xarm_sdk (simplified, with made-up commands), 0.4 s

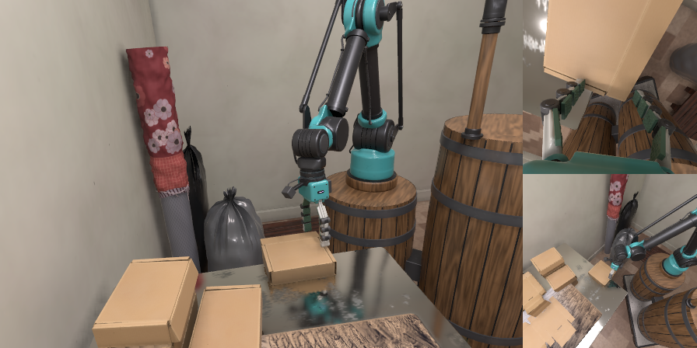R 178 501 47, -8 6 -99, 82 -56 -10, 89. Camera -180 1179 535, 57 -73 -37, -80 -59 -7
arm.set_servo_cartesian([178.3, 500.6, 47.0, -174.3, -0.1, 55.5])
arm.set_gripper_position(651)

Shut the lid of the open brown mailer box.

arm.set_servo_cartesian([177.0, 503.2, 41.1, -165.5, 0.1, 59.7])
arm.set_gripper_position(531)
